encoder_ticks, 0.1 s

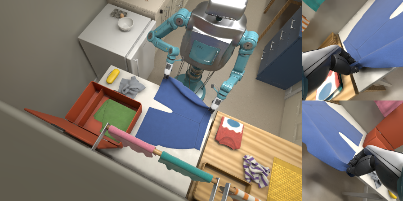R joints 12 42 -38 144 7 -93 55, 348 -192 93, 0 0 -100, 100 0 0, 0, tips 16 38 125, 22 52 126, 5 53 125. L joints 10 15 -10 121 6 -86 16, 452 224 65, 0 0 -100, -100 0 0, 2, tips 15 -38 125, 21 -54 126, 5 -55 125. Torso joints 332. Base. Camera 1088 -1 1278, -38 -17 -91, -43 90 2
2180,2530,1615,3683,2131,986,2669,0,16,38,125,22,52,126,5,53,125,2159,2214,1935,3427,2121,1074,2229,2,15,-38,125,21,-54,126,5,-55,125,332,0,0,2048

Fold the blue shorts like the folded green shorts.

2194,2525,1620,3683,2144,974,2664,0,19,69,110,19,30,116,5,44,120,2166,2213,1935,3426,2123,1067,2228,0,19,-71,110,19,-34,116,5,-44,120,332,0,0,2048
